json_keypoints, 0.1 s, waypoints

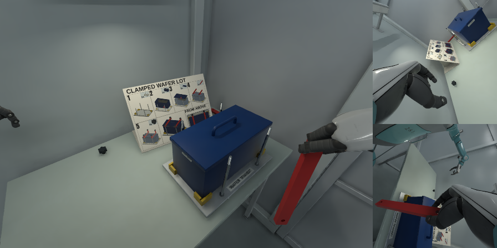R 406 -231 1070, 54 0 -84, 0 100 0, 11, tips 16 30 124, 16 67 125, 6 45 62. L 526 480 1017, 26 2 -97, -75 64 -18, 29, tips 16 -16 125, 15 -77 125, 6 -43 74. Base. Head 0 36. Camera 200 1 1274, 81 0 -59, 0 -100 0
{"right": {"points": [341.7, -231.4, 1170.8, 406.1, -246.8, 1069.5, 406.0, -215.7, 1069.5], "thumb": [16.0, 29.7, 123.8], "index": [15.9, 66.7, 124.9], "middle": [6.1, 44.8, 62.3]}, "left": {"points": [495.0, 477.7, 1132.6, 507.4, 495.7, 1012.1, 544.0, 464.7, 1021.1], "thumb": [15.6, -16.3, 124.7], "index": [15.5, -76.8, 125.5], "middle": [5.9, -43.5, 74.4]}, "base": [0.0, 0.0, 0.000], "head": [0.000, 0.629]}

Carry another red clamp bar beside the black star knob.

{"right": {"points": [340.7, -232.4, 1170.1, 405.4, -242.1, 1069.0, 405.4, -222.1, 1069.1], "thumb": [17.4, 48.3, 117.5], "index": [18.4, 47.2, 118.4]}, "left": {"points": [495.6, 478.0, 1133.5, 508.1, 495.2, 1013.0, 544.5, 464.4, 1022.1], "thumb": [15.4, -16.1, 123.8], "index": [15.4, -76.7, 125.6], "middle": [5.9, -43.5, 74.9]}, "base": [45.7, -24.4, -0.128]}
